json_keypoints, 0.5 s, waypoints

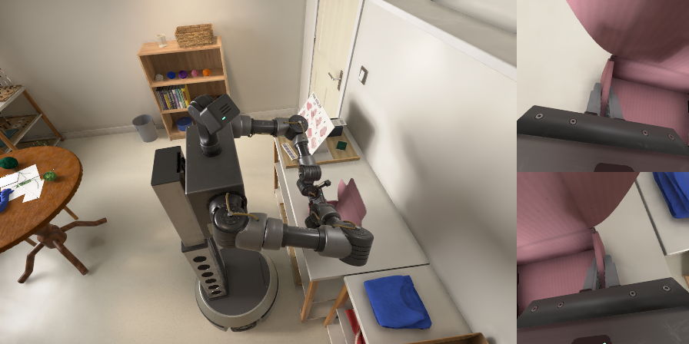R 527 -190 54, 60 -9 -79, -15 -99 0, 9. L 560 28 52, 61 -9 -79, -15 -99 -1, 9. Base. Camera 107 -677 1127, 10 69 -72, 98 -20 -5
{"right": {"points": [454.5, -179.0, 148.7, 529.1, -175.3, 53.8, 524.9, -203.7, 53.7]}, "left": {"points": [487.6, 38.2, 146.5, 558.2, 13.7, 51.5, 562.4, 42.2, 51.7]}, "base": [0.0, 0.0, 0.000]}

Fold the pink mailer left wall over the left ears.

{"right": {"points": [488.6, -185.1, 148.3, 559.9, -206.5, 53.6, 551.5, -224.9, 53.6]}, "left": {"points": [580.9, 13.8, 146.8, 643.9, -25.1, 51.8, 652.1, -6.8, 51.8]}}
